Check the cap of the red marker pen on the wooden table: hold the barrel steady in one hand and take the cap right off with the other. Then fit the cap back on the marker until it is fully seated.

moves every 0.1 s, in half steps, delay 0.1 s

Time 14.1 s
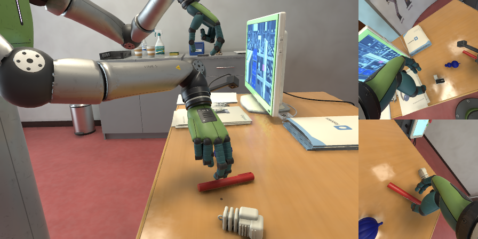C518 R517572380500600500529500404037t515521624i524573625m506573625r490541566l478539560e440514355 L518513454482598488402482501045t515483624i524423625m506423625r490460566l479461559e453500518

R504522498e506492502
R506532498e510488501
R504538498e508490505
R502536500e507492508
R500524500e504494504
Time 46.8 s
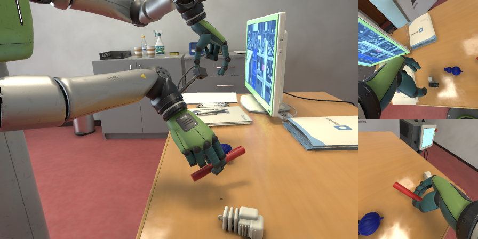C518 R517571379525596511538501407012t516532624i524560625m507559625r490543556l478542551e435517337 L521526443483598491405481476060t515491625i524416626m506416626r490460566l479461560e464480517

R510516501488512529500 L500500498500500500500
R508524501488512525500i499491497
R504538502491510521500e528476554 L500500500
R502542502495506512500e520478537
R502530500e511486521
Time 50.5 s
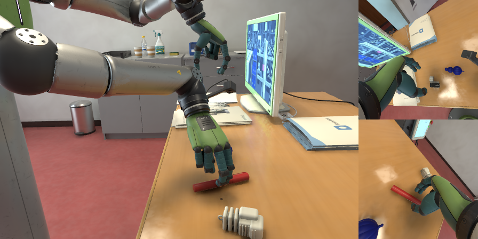C518 R517572379504600501533499406036t515521624i524572626m507572626r490540566l479539560e445506344 L521526443483598491405481476060t515491625i524416626m506416626r490460566l479461560e464480517

R470424474498470502500t500501500e492478410
R462434468498466502500e484478407
R460440469498464502500e480478411
R464450470500468502500e479478425
R472462476500476502500
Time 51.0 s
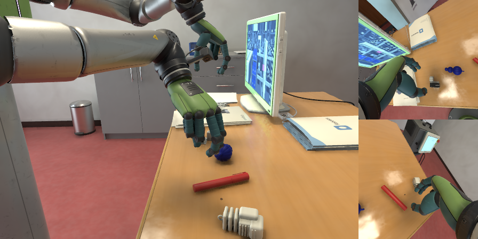C518 R508552371503600501562499422034t515522624i524571626m507571626r490540566l479539560e441500321 L521526443483598491405481476060t515491625i524416626m506416626r490460566l479461560e464480517

R483476485500484502500
R494492496
hold
R500500500
hold
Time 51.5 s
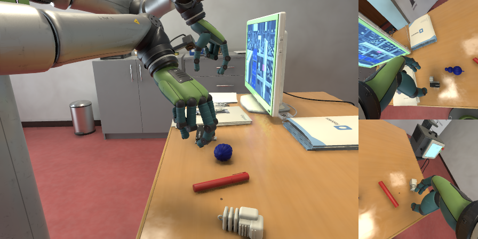C518 R505549369502600501567500426034t515522624i524571626m507571626r490540566l479539560e439498316 L521526443483598491405481476060t515491625i524416626m506416626r490460566l479461560e464480517

hold
hold
hold
hold
hold
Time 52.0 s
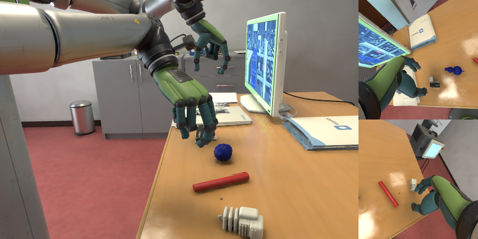C518 R505549369502600501567500426034t515522624i524571626m507571626r490540566l479539560e439498316 L521526443483598491405481476060t515491625i524416626m506416626r490460566l479461560e464480517

hold
hold
hold
hold
hold
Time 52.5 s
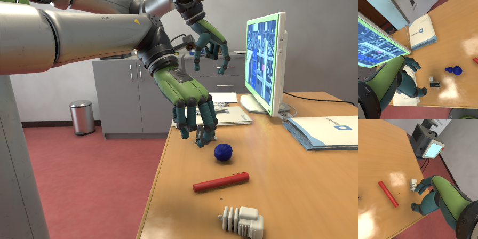C518 R505549369502600501567500426034t515522624i524571626m507571626r490540566l479539560e439498316 L521526443483598491405481476060t515491625i524416626m506416626r490460566l479461560e464480517

done
